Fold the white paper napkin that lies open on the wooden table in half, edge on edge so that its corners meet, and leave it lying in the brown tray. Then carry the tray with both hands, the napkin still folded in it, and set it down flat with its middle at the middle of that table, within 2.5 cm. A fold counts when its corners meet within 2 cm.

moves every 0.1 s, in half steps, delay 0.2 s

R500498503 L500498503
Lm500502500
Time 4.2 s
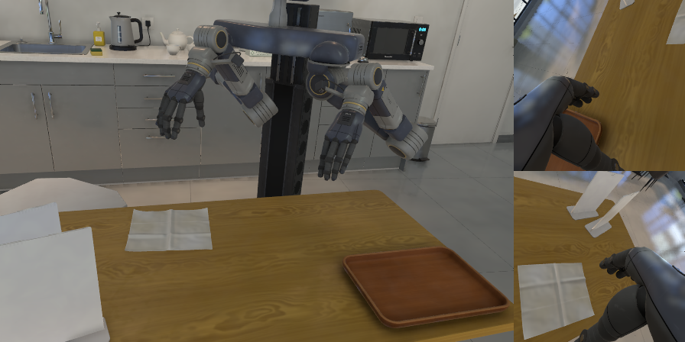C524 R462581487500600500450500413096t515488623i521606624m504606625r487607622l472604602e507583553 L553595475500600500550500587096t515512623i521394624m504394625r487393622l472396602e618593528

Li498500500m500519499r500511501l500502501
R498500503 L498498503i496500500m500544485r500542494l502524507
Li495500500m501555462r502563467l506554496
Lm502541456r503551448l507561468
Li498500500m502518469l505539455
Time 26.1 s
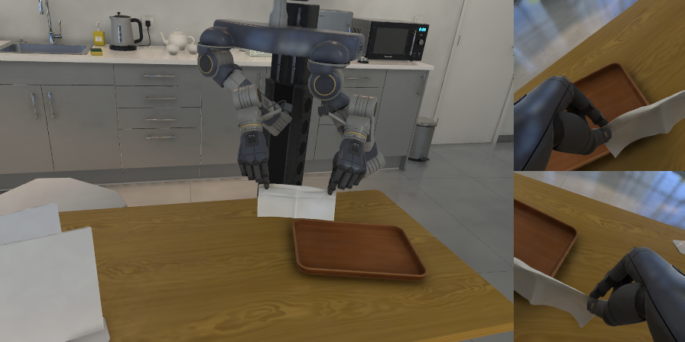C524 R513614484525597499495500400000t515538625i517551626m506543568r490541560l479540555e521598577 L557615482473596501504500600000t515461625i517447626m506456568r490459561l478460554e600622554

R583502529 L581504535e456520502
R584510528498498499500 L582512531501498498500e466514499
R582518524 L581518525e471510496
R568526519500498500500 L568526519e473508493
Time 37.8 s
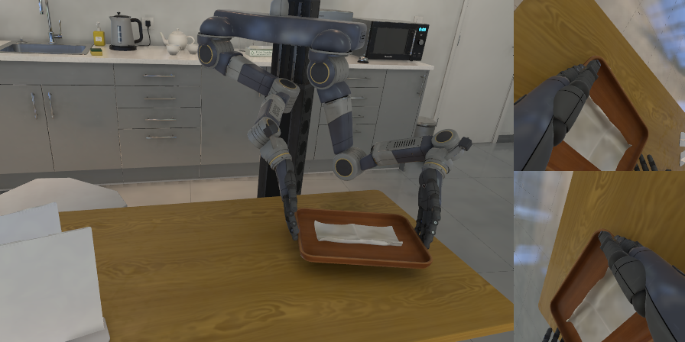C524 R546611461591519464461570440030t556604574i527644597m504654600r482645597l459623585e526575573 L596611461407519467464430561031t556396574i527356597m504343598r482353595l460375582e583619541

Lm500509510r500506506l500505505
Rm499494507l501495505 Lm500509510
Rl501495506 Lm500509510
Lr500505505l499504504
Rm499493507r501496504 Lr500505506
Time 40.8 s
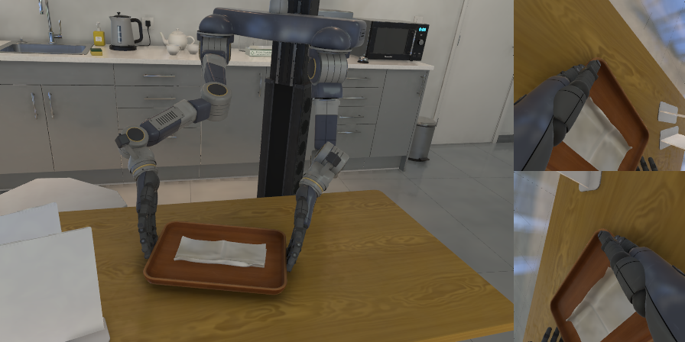C524 R463619444590519461459570441030t556604574i527644597m504655601r482645597l460622585e474577542 L514619441407519470466430562030t556396574i527356597m504346601r483355598l460378586e563623545

Rm499490509 Lm500509509
Rm499490510
R520498503m498492509l500498502 Lm499509509
Rr500498503
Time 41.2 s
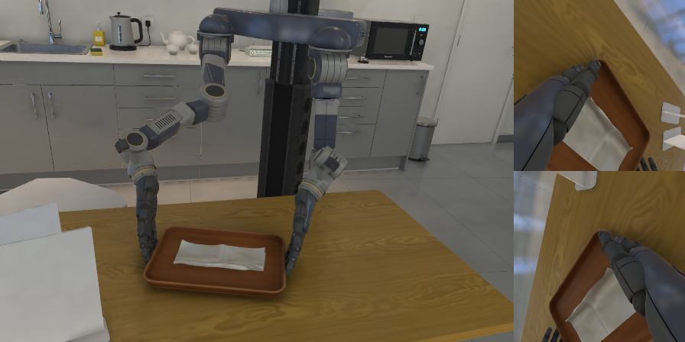C524 R462621444590519461459570441029t556604574i527644597m505653601r482644598l460622586e472578543 L513622441407519470466430562030t556396574i527356597m505347602r483356598l460378586e563623546

Rm498491509
Lr499502502
Rl500498502
Rm499490510r500497503 Ll500501501
hold
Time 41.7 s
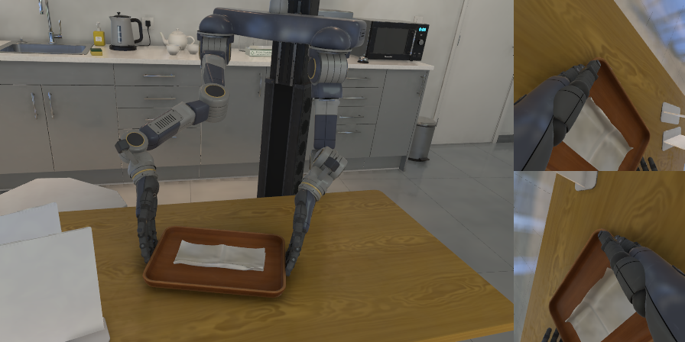C524 R462621443590519461459570441029t556604574i527644597m504653602r482644598l460622586e472578542 L513621441407519470466430562030t556396574i527356597m505347602r483356598l460377585e563623546

hold
Rr500498502l500499501 Lm498509509
hold
R506496505r500498501 L496498505
R494496505m499490511 L511498506
R481494506r500499501 L522496504r500502503l500501502e511500498
R472494507m499493507r500501500l500501499 L529494501r500499500l500499499
R466490509r500502499 L535492503r500498498
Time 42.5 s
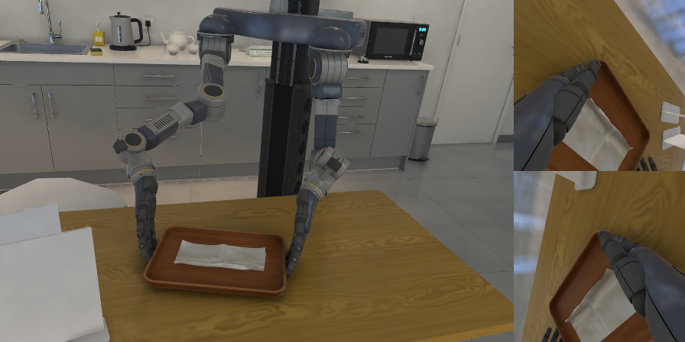C524 R461621444591518462461571441028t556604574i527644597m504651604r482643599l460622586e470577542 L515621441406518471467429563029t556396574i527356597m504349604r482357599l460378586e563623546

R464486515m501501499r500501499e475488496 L534488511m501498498
R473472532m501507493r500501499 L527472530m501493493r500499498
R488456553m501508492 L515456551m501492492
R500444570500500500500m501506493 L510446567
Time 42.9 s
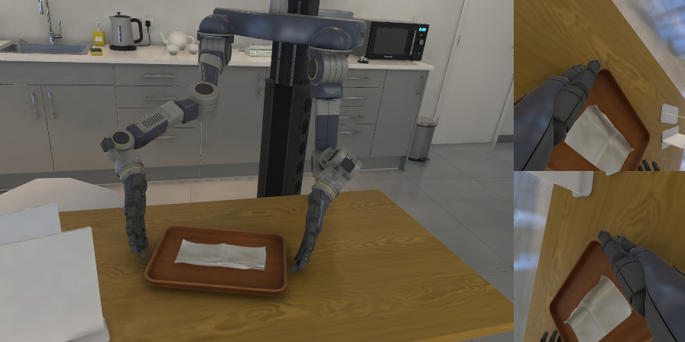C524 R455620445591516463463571440025t556604574i527644597m503645611r482644598l460622586e465576542 L522620442405517472469429563026t556396574i527356597m503355610r482356599l460378585e565623546

R501440576 L508440573
R499442572 L506442569
R498448563m500501499 L505448561
R499460549 L503460547
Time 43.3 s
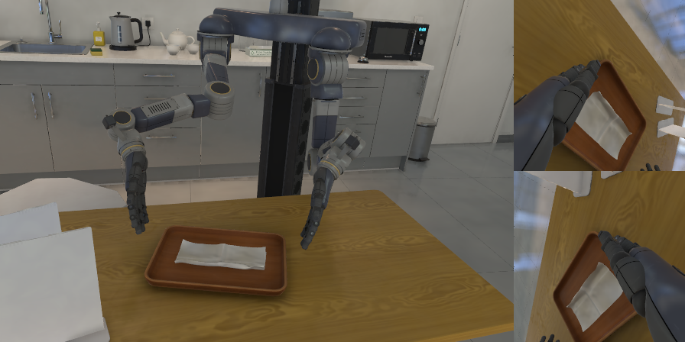C524 R453609458591517462462571441029t556604574i527644597m504652603r482645598l460622586e478575542 L525609455406517472469429563029t555396574i527356597m504347602r482355597l460377585e562624553

R501472536e514490501 L502472534
R501484518 L501486518
L500494507
R499498504
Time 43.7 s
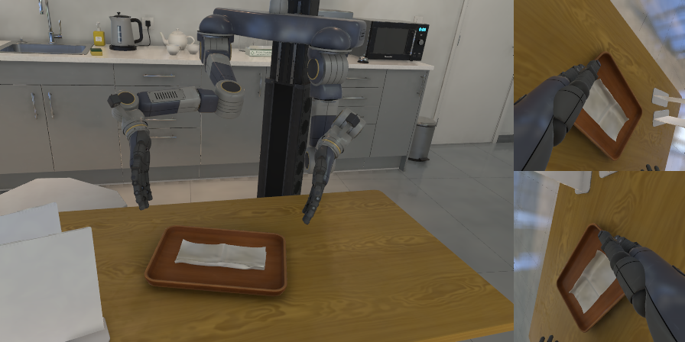C524 R453601469591516462463571441029t556604574i527644597m504654602r482645598l460622586e484574543 L526601465406517472469429563029t555396574i527356597m504347602r482355597l460377585e561625556

hold
hold
hold
hold
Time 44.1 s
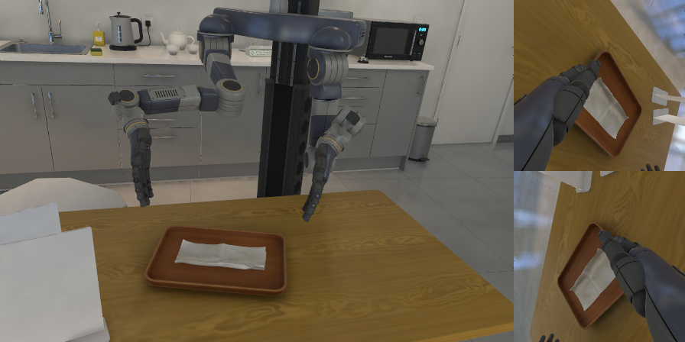C524 R453600469591516463463571441029t556604574i527644597m504654602r482645598l460622586e484573543 L526600466405517472469429563029t555396574i527356597m504347602r482355597l460377585e561624557

R499500502
hold
hold
L500498503
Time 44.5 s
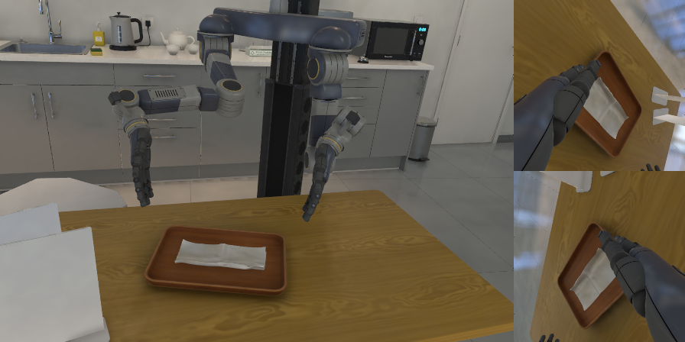C524 R453600469591516463463571441029t556604574i527644597m504654602r482645598l460622586e484573543 L526600466405516472469429563029t556396574i527356597m504347602r482355597l460377585e561624556

hold
hold
hold
hold
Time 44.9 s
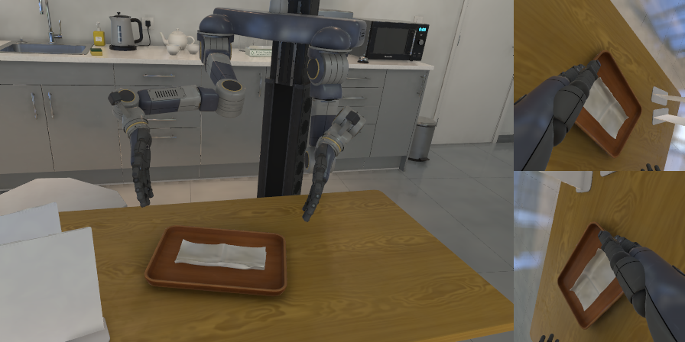C524 R453600469591516463463571441029t556604574i527644597m504654602r482645598l460622586e484573543 L526600466405516472469429563029t556396574i527356597m504347602r482355597l460377585e561624556

done
